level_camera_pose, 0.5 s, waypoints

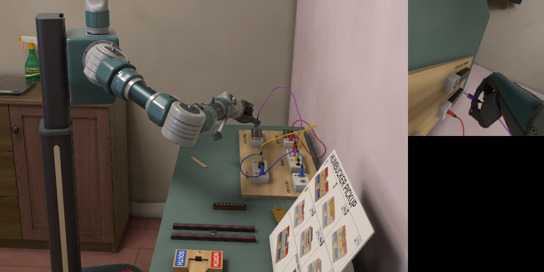R 199 609 1836, 87 40 28, -35 11 93, 0, tips 19 35 108, 19 54 110, 7 46 62, -10 44 56, -22 42 51. Base. Camera 713, 1 34 94, 100 -2 0
R550652709587540528465511593000t500500500i500500500m500500500r500500500l500500500 B500500500

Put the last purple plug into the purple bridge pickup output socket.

R553656714591531527470504595000t502523484i506479483m500500499r500500499
